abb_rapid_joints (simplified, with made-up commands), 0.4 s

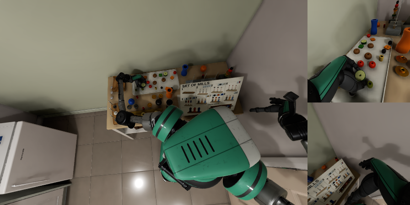R joints 23 133 38 129 130 -65 99, 328 -108 439, 16 52 -84, 87 -47 -13, 96, tips 15 -12 123, 21 106 124, 4 106 125, -13 107 122, -28 104 102. L joints -40 50 58 78 106 -80 -40, 247 604 19, -1 -46 -89, -100 1 0, 19, tips 15 -23 125, 16 -71 126, 6 -44 74, -10 -40 66, -21 -39 59. Torso joints 274. Base. Camera -104 110 1070, 24 28 -93, 59 -80 -9
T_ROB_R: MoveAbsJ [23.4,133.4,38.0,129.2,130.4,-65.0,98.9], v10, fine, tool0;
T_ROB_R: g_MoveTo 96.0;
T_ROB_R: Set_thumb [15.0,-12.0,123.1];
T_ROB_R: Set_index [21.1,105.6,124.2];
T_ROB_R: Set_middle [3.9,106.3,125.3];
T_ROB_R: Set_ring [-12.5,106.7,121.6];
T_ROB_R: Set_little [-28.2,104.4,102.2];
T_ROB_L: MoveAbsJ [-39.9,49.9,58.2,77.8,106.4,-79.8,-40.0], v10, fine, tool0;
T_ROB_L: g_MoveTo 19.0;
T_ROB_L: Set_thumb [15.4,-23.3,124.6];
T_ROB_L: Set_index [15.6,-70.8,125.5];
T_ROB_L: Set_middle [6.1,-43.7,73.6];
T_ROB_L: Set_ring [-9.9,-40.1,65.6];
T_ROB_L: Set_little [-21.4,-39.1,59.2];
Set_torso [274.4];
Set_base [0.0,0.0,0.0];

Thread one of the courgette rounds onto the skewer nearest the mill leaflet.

T_ROB_R: MoveAbsJ [23.4,133.4,38.0,129.2,130.4,-65.1,98.9], v10, fine, tool0;
T_ROB_R: Set_thumb [14.9,-12.0,123.1];
T_ROB_L: MoveAbsJ [-40.8,49.5,62.9,81.0,107.5,-82.7,-36.4], v100, fine, tool0;
T_ROB_L: g_MoveTo 3.2;
T_ROB_L: Set_thumb [15.4,-29.1,123.7];
T_ROB_L: Set_index [15.1,-64.9,124.6];
T_ROB_L: Set_middle [6.2,-43.8,69.0];
T_ROB_L: Set_ring [-9.9,-40.0,61.1];
T_ROB_L: Set_little [-20.9,-40.2,55.3];
Set_base [0.1,-0.1,0.0];
